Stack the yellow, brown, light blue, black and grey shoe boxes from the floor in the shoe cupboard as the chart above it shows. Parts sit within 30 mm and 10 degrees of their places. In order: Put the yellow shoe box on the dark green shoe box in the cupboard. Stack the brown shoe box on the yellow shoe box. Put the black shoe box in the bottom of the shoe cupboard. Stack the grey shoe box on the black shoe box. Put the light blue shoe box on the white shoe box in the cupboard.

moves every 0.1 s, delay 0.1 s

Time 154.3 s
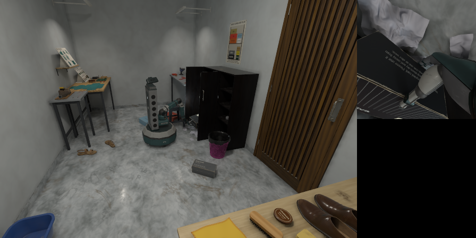C524 R569819933592500540494599515096t515484621i521609623m505607626e502703900

R542506518499501501500t497528503
R544503517
R545500516500501500500
R544499516
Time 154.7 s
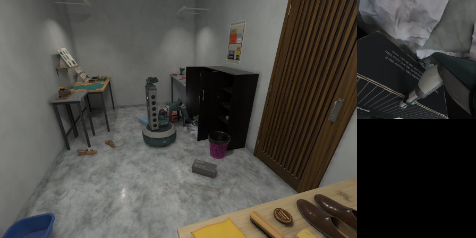C524 R588821941592502539492599513096t515484621i521609623m505607626e505711900

R544499516500501499500
R543500516
R540501515501501500500t498528504
R534502513501501500500
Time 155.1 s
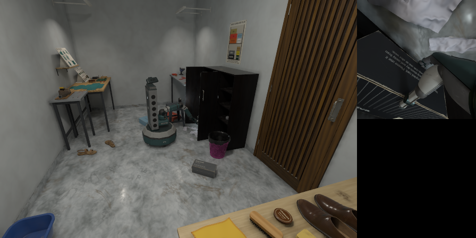C524 R607822948593502538493599513096t515484621i521609623m505607626e508722900

R528504510
R516507505
R505509501
R501510500
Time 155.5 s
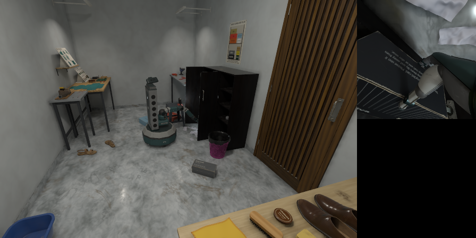C524 R616824951593502537492599513096t515482621i521608623m505606626e510735901

R501510500500500500500t500522505i499476506m500484502
R500507499t499507502i499492503m500495501
Rt500499499i500501499m500501499
Rt499497498i500504498m500503498
